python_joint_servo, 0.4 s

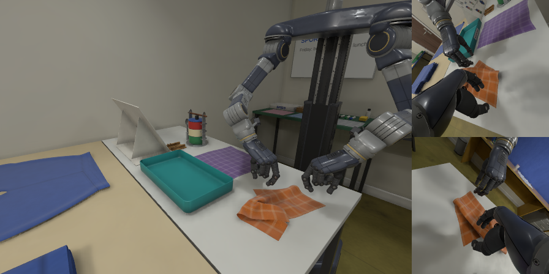R joints 13 47 -57 50 73 -66 -71, 534 -9 61, 0 0 -100, 3 100 0, 37, tips 15 21 124, 24 73 125, 6 73 125, -10 40 66, -21 39 59. L joints 57 29 -72 82 58 -70 -58, 467 151 62, 0 0 -100, -41 91 0, 38, tips 15 -20 125, 24 -73 125, 6 -73 125, -10 -41 66, -21 -39 59. Torso joints 669. Base. Camera 1085 233 399, -70 -64 -32, -68 74 0
right.servo_j([0.219, 0.817, -0.993, 0.864, 1.275, -1.154, -1.240])
right.gripper.move(0.037)
right.move_thumb(0.015, 0.021, 0.124)
right.move_index(0.024, 0.073, 0.125)
right.move_middle(0.006, 0.073, 0.125)
right.move_ring(-0.010, 0.040, 0.066)
right.move_little(-0.021, 0.039, 0.059)
left.servo_j([0.991, 0.508, -1.251, 1.426, 1.017, -1.213, -1.012])
left.gripper.move(0.038)
left.move_thumb(0.015, -0.020, 0.125)
left.move_index(0.024, -0.073, 0.125)
left.move_middle(0.006, -0.073, 0.125)
left.move_ring(-0.010, -0.041, 0.066)
left.move_little(-0.021, -0.039, 0.059)
torso.move(0.669)
base.move(0.000, 0.000, 0.000)

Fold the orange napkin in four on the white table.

right.servo_j([0.218, 0.817, -0.993, 0.865, 1.274, -1.153, -1.238])
right.move_index(0.023, 0.073, 0.125)
right.move_middle(0.007, 0.074, 0.125)
right.move_little(-0.021, 0.040, 0.059)
left.servo_j([0.986, 0.483, -1.281, 1.348, 1.014, -1.130, -1.051])
left.gripper.move(0.037)
left.move_middle(0.007, -0.073, 0.126)
left.move_ring(-0.010, -0.041, 0.065)
left.move_little(-0.021, -0.039, 0.060)
